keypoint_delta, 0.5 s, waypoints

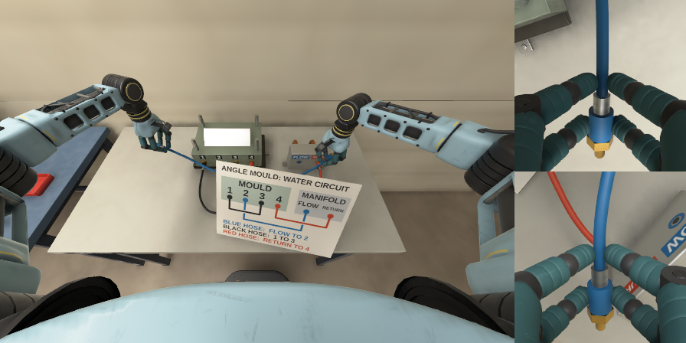R 262 518 404, -2 100 -2, -60 0 80, 5, tips 18 -11 132, 19 10 131, -19 14 131, -19 -15 131. L -354 480 436, 0 100 0, -30 0 -95, 5, tips 19 12 132, 19 -9 131, -19 -14 130, -19 15 130. Base. Head 0 56. Camera 1528, 0 83 56, 100 0 0

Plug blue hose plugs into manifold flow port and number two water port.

R467546492500501502495501482t500532479i500457466m500459470r500541470 L491533502499500506502500494t500468479i500542465m500539472r500460471 B500500500 E500499
